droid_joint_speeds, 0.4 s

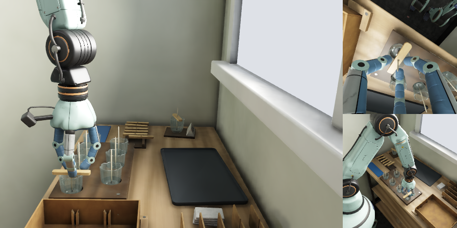R joints 20 25 132 9 17 -118, 319 -121 74, 0 0 -100, 0 100 0, 26, tips 0 -27 147, 15 9 148, -16 9 148. Torso joints 282. Base. Camera 475 -847 390, 6 96 -26, 100 -5 4

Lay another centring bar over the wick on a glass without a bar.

[0.00, -0.21, 0.01, -0.08, 0.20, 0.09, 0.82, 0.000, 0.000, 0.000, -0.001, 0.000, -0.003, 0.003, 0.000, -0.002, 0.000, 0.000, 0.000, 0.000]
